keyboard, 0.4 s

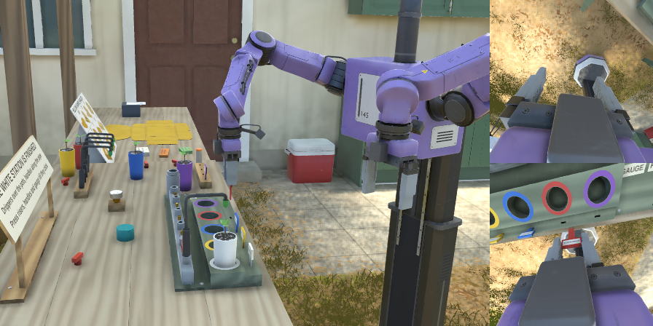R -30 481 1488, 3 100 2, -18 -1 98, 39. L 299 367 1048, 0 100 0, -51 0 86, 94. Base. Camera 626, 1 28 96, 100 -2 0

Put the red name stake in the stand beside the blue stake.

R> d2 f25 s6 x5
